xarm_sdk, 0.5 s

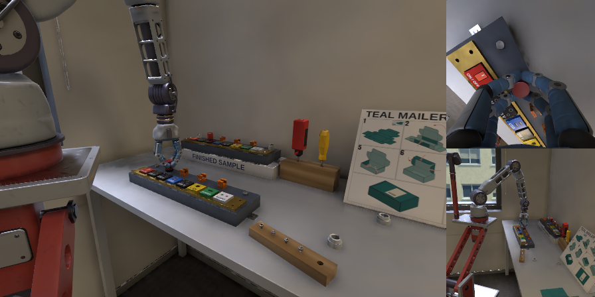R 569 -317 69, 0 -1 -100, 5 -100 1, 0, tips 20 -4 145, 18 8 145, -18 7 145, -18 -8 145. Camera -221 -188 324, 88 -39 -25, -41 -91 -1
arm.set_servo_cartesian([569.3, -317.4, 68.5, 179.7, 0.1, 3.1])
arm.set_gripper_position(0)
arm.move_thumb(19.8, -4.5, 144.9)
arm.move_index(18.4, 7.8, 145.0)
arm.move_middle(-18.4, 7.5, 145.0)
arm.move_ring(-18.4, -7.7, 145.2)

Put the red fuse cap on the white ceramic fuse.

arm.set_servo_cartesian([569.4, -318.5, 68.6, 180.0, -0.4, -61.2])
arm.move_thumb(18.6, 5.4, 139.9)
arm.move_index(18.4, -8.0, 137.2)
arm.move_middle(-18.4, -7.4, 137.8)
arm.move_ring(-18.4, 8.1, 137.3)
